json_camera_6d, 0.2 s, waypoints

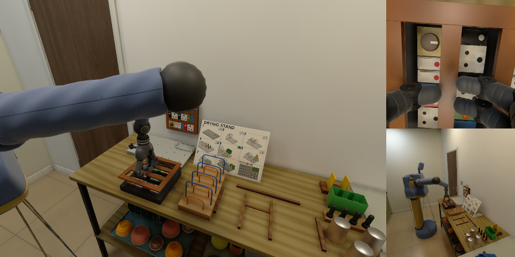R -246 229 962, -4 90 43, 38 -39 84, 15, tips 0 -23 160, 15 15 160, -15 15 161. Base. Camera 738, 2 -89 -45
{"arm": {"position": [-0.246, 0.229, 0.962], "rotation": [-0.925, -0.194, 0.328, 0.379, -0.387, 0.840], "gripper": 0.015, "thumb": [0.000, -0.023, 0.160], "index": [0.015, 0.015, 0.160], "middle": [-0.015, 0.015, 0.161]}, "base": [0.000, 0.000, 0.000]}

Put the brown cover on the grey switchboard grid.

{"arm": {"position": [-0.248, 0.241, 0.970], "rotation": [-0.924, -0.197, 0.327, 0.380, -0.396, 0.836], "gripper": 0.001, "thumb": [0.000, -0.010, 0.153], "index": [0.015, 0.006, 0.155], "middle": [-0.015, 0.000, 0.151]}, "base": [0.000, 0.000, 0.000]}
